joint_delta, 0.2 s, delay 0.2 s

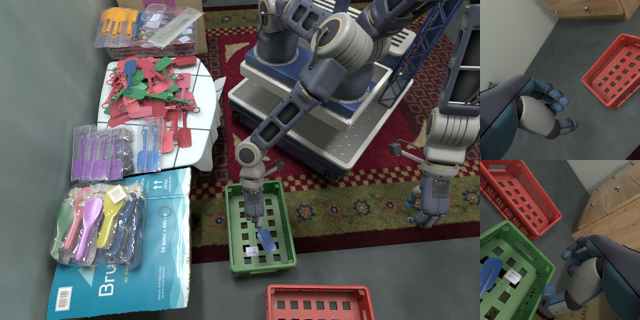R joints -59 67 -43 105 129 42 -114, 678 158 261, 0 0 -100, 74 67 0, 30, tips 13 10 91, 13 68 92, 5 37 62, -8 34 56. L joints 63 21 10 131 -37 -10 23, 499 471 439, 1 0 -100, -79 -62 0, 20, tips 13 -23 104, 18 -55 105, 3 -56 105, -11 -56 103. Torso joints 23. Camera 942 319 1065, -40 -34 -85, -64 77 -1

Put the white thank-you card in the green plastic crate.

done
